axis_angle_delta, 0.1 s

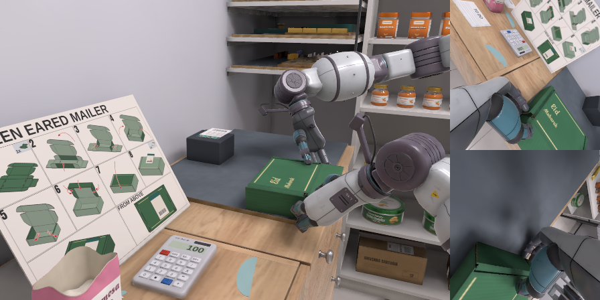R 653 -115 57, -38 80 -46, -40 -59 -70, 53, tips 20 21 153, 30 94 155, 6 94 154. L 608 115 68, 42 -80 -43, -53 -60 60, 32, tips 21 -31 154, 30 -84 155, 5 -84 154. Base. Camera 466 859 422, 40 -86 -31, -90 -43 1

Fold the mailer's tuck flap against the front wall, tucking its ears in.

right position: -0.1 0.1 -0.6; rotation: -0.19 -0.54 -0.82 1.2; gripper: 5.0; thumb: 0.2 0.2 -0.1
left position: -0.1 0.0 -0.9; rotation: -0.63 -0.59 0.50 2.3; gripper: 3.2; thumb: 0.0 -0.1 0.0; index: 0.1 0.0 0.0
base: 0.0 0.0 0.0
